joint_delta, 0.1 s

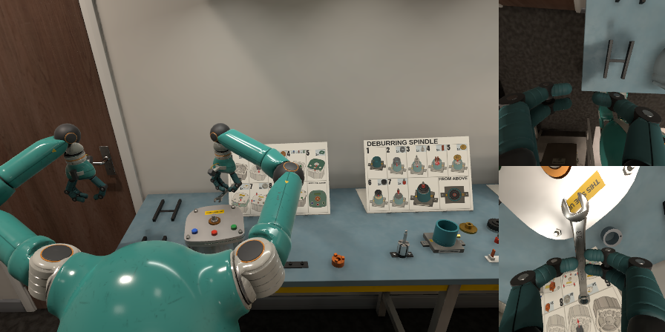R joints 115 47 -64 75 93 -103 -7, 585 -106 180, 3 -1 -100, 49 87 1, 7, tips 0 -14 130, 12 11 131, -12 11 131. L joints 104 92 -48 106 -70 111 -44, 439 335 250, 1 -1 -100, 0 -100 1, 26, tips 0 22 129, 12 -21 130, -12 -21 131. Torso joints 404. Base. Camera -464 -270 828, 89 6 -46, 4 -100 -6

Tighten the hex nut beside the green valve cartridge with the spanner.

R488593487608541510605493t500509493i500493496m500493496 L500500500500500500500500t500500500i500501500m500500500 B500500500
